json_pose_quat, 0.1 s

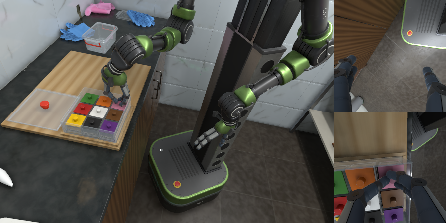R 463 8 940, -8 6 -99, -85 51 10, 0, tips 0 -9 144, 12 1 145, -12 14 147. L 121 222 787, 38 0 -93, -93 0 -38, 126, tips 0 75 145, 12 -74 147, -12 -74 147. Base. Camera 597 633 1537, -35 -61 -71, -91 39 12
{"right": {"position": [0.463, 0.008, 0.940], "rotation": [0.023, 0.493, -0.869, -0.045], "gripper": 0.000, "thumb": [0.000, -0.009, 0.144], "index": [0.012, 0.001, 0.145], "middle": [-0.012, 0.014, 0.147]}, "left": {"position": [0.121, 0.222, 0.787], "rotation": [0.136, -0.694, 0.694, -0.135], "gripper": 0.126, "thumb": [0.000, 0.075, 0.145], "index": [0.012, -0.074, 0.147], "middle": [-0.012, -0.074, 0.147]}, "base": [0.000, 0.000, 0.000]}

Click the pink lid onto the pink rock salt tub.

{"right": {"position": [0.463, 0.008, 0.947], "thumb": [0.000, -0.003, 0.141], "index": [0.012, 0.004, 0.145], "middle": [-0.012, 0.004, 0.144]}}
